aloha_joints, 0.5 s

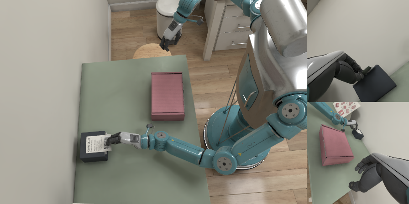R joints 81 69 -63 125 77 -66 21, 474 -234 152, 0 0 -100, 82 57 0, 39, tips 15 20 124, 21 74 126, 4 74 126. L joints 57 24 -56 62 -69 -34 118, 777 220 85, 88 2 -47, -47 -1 -88, 0, tips 15 -41 124, 21 -52 125, 4 -52 125. Torso joints 246. Base. Camera 561 571 1143, 1 -45 -89, -100 5 -4
[1.000, 0.416, -0.970, 1.077, -1.200, -0.598, 2.062, 0.00, 0.015, -0.041, 0.124, 0.021, -0.052, 0.125, 0.004, -0.052, 0.125, 1.422, 1.202, -1.104, 2.185, 1.336, -1.159, 0.375, 0.41, 0.015, 0.020, 0.124, 0.021, 0.074, 0.126, 0.004, 0.074, 0.126, 0.246, 0.000, 0.000, 0.000]

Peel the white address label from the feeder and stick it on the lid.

[1.031, 0.512, -0.930, 1.337, -0.843, -0.633, 1.695, 0.00, 0.017, -0.055, 0.118, 0.020, -0.043, 0.121, 0.005, -0.046, 0.122, 1.421, 1.201, -1.105, 2.185, 1.335, -1.159, 0.375, 0.41, 0.015, 0.020, 0.124, 0.021, 0.073, 0.125, 0.004, 0.074, 0.125, 0.246, 0.000, 0.000, 0.000]
